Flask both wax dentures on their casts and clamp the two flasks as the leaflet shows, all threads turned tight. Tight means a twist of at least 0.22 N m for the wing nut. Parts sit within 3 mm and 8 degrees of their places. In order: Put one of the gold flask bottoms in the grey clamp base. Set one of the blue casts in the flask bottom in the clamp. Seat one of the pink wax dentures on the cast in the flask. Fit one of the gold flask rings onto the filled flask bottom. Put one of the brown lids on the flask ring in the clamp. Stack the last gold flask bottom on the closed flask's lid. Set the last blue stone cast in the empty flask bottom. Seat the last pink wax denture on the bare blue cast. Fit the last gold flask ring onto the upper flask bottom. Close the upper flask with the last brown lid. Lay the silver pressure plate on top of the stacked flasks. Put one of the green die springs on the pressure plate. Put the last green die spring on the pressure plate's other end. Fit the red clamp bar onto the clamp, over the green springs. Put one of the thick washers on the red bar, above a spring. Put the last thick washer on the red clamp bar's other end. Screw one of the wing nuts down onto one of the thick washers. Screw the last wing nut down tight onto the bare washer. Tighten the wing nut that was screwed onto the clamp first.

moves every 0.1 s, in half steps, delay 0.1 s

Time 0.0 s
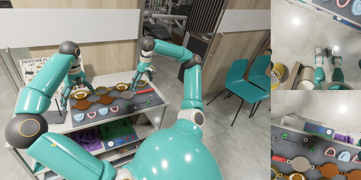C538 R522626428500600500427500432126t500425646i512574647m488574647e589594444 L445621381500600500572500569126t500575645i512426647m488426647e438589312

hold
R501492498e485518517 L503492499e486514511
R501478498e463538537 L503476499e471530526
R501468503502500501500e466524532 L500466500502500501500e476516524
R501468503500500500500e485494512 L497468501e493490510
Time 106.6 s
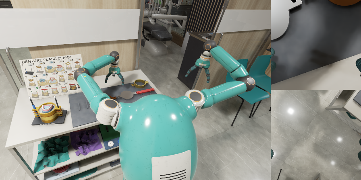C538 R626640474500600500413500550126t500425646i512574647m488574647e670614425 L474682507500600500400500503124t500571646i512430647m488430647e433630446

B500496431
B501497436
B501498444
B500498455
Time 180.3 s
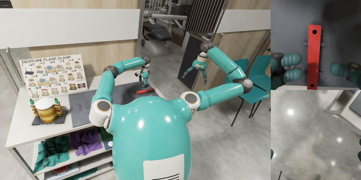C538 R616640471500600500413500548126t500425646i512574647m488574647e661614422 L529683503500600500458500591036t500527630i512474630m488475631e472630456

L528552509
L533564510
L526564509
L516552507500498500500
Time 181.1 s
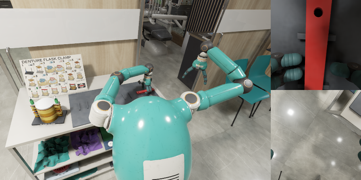C538 R616640471500600500413500548126t500425646i512574647m488574647e661614422 L537702505500600499457500590036t500527630i512474630m488475631e482640456

hold
hold
Lt500495500i500505500m500505500
hold
Li500505500m500505500
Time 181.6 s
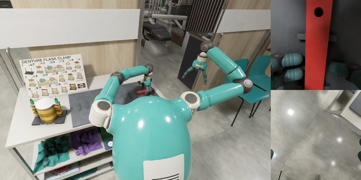C538 R616640471500600500413500548126t500425646i512574647m488574647e661614422 L537702505500600500457500590032t500525630i512476630m488477631e482640456

Lt500497500i500505500m500505500
Li500505500m500501500
Lt500497500i500505500m500499500
Lt500501500i500501500m500501500
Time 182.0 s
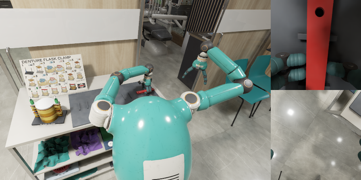C538 R616640471500600500413500548126t500425646i512574647m488574647e661614422 L537702505500600500457500590024t500522630i512481631m488480631e482640456

Lt500498498i500502499m500504499
Lt500494496i500506497m500507497
Lt500491495i500508496m500508496
Lm500507497
Lt500491496i500508497m500508497
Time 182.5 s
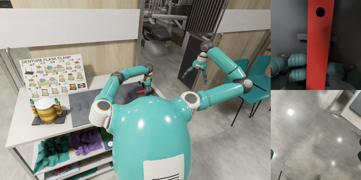C538 R616640471500600500413500548126t500425646i512574647m488574647e661614422 L537702505500600500457500590021t500520629i512483630m488483630e482640456

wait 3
L500486500
L498470498
L488448493500502500500
L471430483
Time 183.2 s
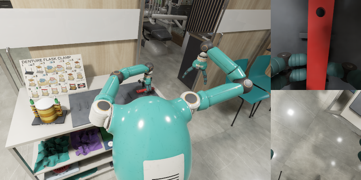C538 R616640471500600500413500548126t500425646i512574647m488574647e661614422 L536698505499600500458500591021t500521629i512483630m488483630e481638456

L440432467500502500500
L412450452500504500500
L397462445498506500500
L397462443498506500500
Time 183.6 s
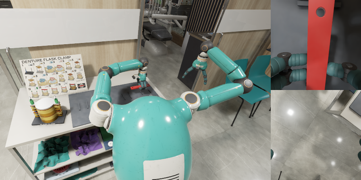C538 R616640471500600500413500548126t500425646i512574647m488574647e661614422 L521685497500600501460499592021t500521629i512483630m488483630e464631456

L397464443498504500500
L397464443498504500500
L397464443498506500500
L397464443498506500500
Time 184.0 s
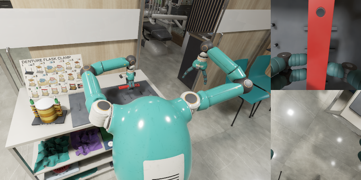C538 R616640471500600500413500548126t500425646i512574647m488574647e661614422 L499677484500600501463499593021t500521629i512483630m488483630e438628448

L397464443498504500500
L397464445498504500500
L397464443498506500500
L397464443498506500500
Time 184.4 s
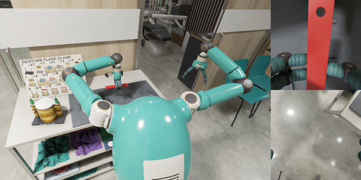C538 R616640471500600500413500548126t500425646i512574647m488574647e661614422 L476669472500600501467499594021t500521629i512483630m488483630e417624434

L397462443498506502500e433476403
L397464445e441474397
L397462445498504500500
L397464443498506500500
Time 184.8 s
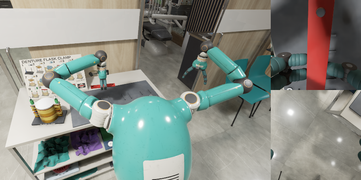C538 R616640471500600500413500548126t500425646i512574647m488574647e661614422 L453662459500600500471499596021t500521629i512483630m488483630e402620412

L399464443500506500500
L399464445500504500500
L397466445498504502500
L397468443498506502500
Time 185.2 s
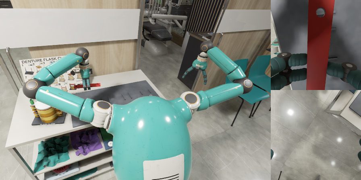C538 R616640471500600500413500548126t500425646i512574647m488574647e661614422 L431654447500600500474500597021t500521629i512483630m488483630e395616387

L395474443
L395482443500504500500t500491496i500508496
L395490441500506500500
L395494441500506502500e517492429
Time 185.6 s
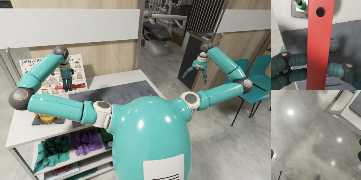C538 R616640471500600500413500548126t500425646i512574647m488574647e661614422 L407649433500600500478500598021t500521629i512483630m488483630e396612365

L395496443498506502500
L395498443500506502500
L405500449500504502500
L422500456500504502500
